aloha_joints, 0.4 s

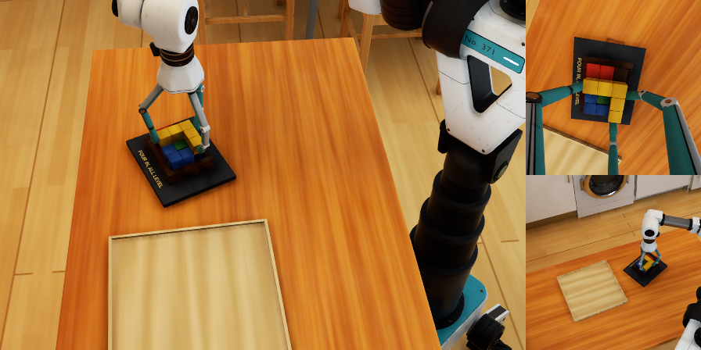R joints 72 82 -63 107 -90 100 61, 413 -411 80, -3 -1 -100, -80 60 2, 76, tips 0 -64 199, 23 15 201, -36 20 200. Torso joints 357. Base. Camera 982 382 1050, -46 -47 -75, -72 70 0
[1.263, 1.431, -1.091, 1.868, -1.576, 1.747, 1.065, 0.43, 0.000, -0.064, 0.199, 0.023, 0.015, 0.201, -0.036, 0.020, 0.200, 0.357, 0.000, 0.000, 0.000]

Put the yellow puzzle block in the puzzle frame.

[1.249, 1.430, -1.099, 1.867, -1.584, 1.727, 1.065, 0.35, 0.000, -0.053, 0.199, 0.012, 0.003, 0.197, -0.029, 0.018, 0.199, 0.357, 0.000, 0.000, 0.000]
